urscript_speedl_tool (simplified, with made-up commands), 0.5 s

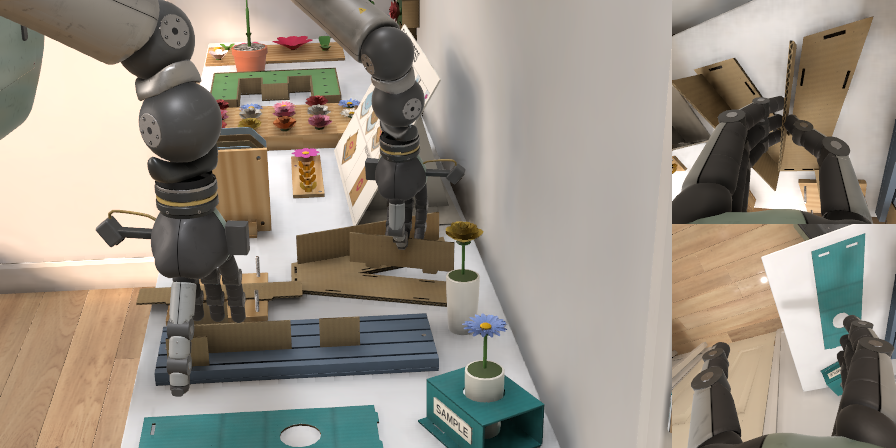R -155 546 1003, 0 100 0, 15 0 99, 126, tips 0 -75 145, 23 74 147, 0 74 147, -23 74 147. L 84 696 1601, 3 99 15, -27 16 -95, 0, tips 0 8 144, 23 -7 146, 0 -7 146, -23 -7 146. Camera 771, -1 39 92, 100 3 0

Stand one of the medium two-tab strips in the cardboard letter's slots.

right: speedl(in_tool([0.000, 0.000, 0.000, 0.00, 0.00, 0.00]), a=5)
right: rq_move(0)
right: set_thumb([0.000, 0.000, 0.000])
right: set_index([0.000, 0.000, 0.000])
right: set_middle([0.000, 0.000, 0.000])
right: set_ring([0.000, 0.000, 0.000])
left: speedl(in_tool([-0.002, 0.017, -0.001, 0.00, 0.00, 0.00]), a=5)
left: rq_move(255)
left: set_thumb([0.000, 0.000, 0.000])
left: set_index([0.000, 0.000, 0.000])
left: set_middle([0.000, 0.000, 0.000])
left: set_ring([0.000, 0.000, 0.000])
